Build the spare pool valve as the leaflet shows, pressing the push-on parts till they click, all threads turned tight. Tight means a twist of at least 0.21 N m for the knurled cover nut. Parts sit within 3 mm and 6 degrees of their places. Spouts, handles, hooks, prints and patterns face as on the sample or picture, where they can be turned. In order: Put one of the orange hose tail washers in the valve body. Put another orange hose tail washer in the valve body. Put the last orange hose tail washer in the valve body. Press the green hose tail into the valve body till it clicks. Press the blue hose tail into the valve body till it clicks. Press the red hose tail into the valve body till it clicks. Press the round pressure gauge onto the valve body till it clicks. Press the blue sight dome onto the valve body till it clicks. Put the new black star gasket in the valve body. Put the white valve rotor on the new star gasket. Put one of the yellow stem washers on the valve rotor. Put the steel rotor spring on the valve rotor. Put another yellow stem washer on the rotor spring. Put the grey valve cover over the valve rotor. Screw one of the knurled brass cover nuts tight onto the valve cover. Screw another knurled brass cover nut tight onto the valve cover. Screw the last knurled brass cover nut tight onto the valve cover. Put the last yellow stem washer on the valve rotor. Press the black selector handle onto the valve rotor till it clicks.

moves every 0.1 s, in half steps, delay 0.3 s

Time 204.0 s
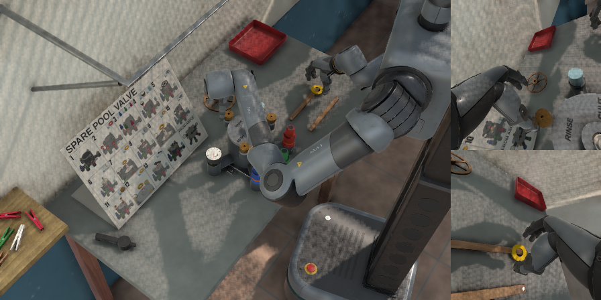C553 R577841575500600500453500588062t517508623i527586625m506586624r487540567e672771582 L495817535500600500514500401082t511505622i528407625m506407625r487460566e532769429

L534502470t510501501
L515502457t508505500
L489502453t505508500
L473502460500498500500t500510499
R496500498 L474502474t497509499
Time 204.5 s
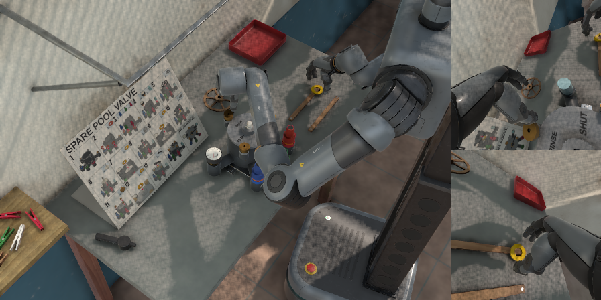C553 R578841576500600500454500589062t517508623i527586625m506586624r487540567e672771582 L503817533500600500513500401068t520492624i528407625m506407625r487460566e535771425

Lt494506499
R500500502 L498500502t495502500
Lt497498501
R502500500
hold
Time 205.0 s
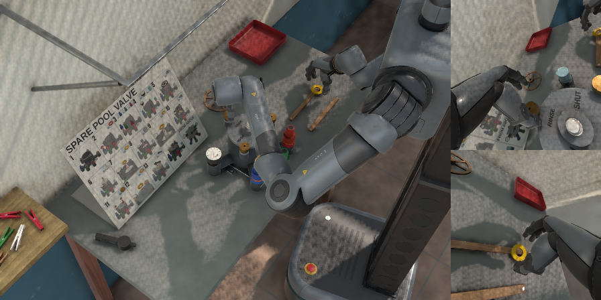C553 R577841575500600500453500588062t517508623i527586625m506586624r487540567e672771582 L499817527500600500514500401079t519503623i528407625m506407625r487460566e536770420

L490500505t500498500
L473500516
L470500528t499497500
L481500539t499494500
L501498546t500492501
